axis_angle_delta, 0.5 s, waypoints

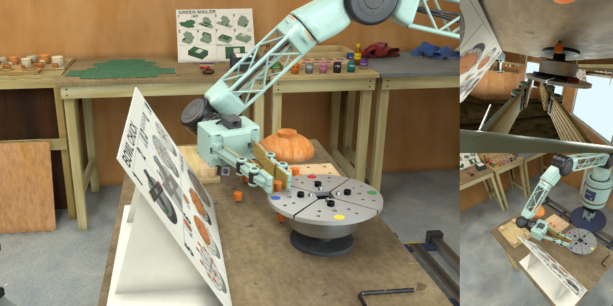R 929 314 114, -33 94 -8, -95 -33 0, 26. Base. Camera 1117 1251 507, -11 -94 -34, -99 11 -1

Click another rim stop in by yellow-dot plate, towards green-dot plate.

position: -0.1 -1.1 2.6; rotation: -0.95 -0.29 0.08 2.7
base: 0.0 0.0 0.0
